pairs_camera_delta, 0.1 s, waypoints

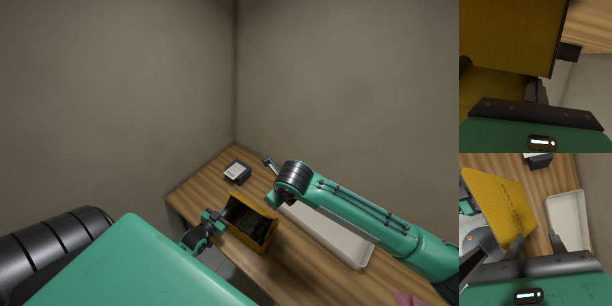R 163 154 613, 5 44 90, 75 -61 26, 53. L -4 239 790, 60 -41 69, -79 -41 45, 2. Base. Camera 842, 0 -73 -68

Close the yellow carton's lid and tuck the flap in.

R: position x=-33 y=-9 z=+3 rotation rx=-8.2 ry=-2.4 rz=-3.6 | L: position x=-1 y=+0 z=+1 rotation rx=+0.1 ry=-0.1 rz=-0.2 grip=-2 | base forward=+0 left=+0 turn_left=+0.0
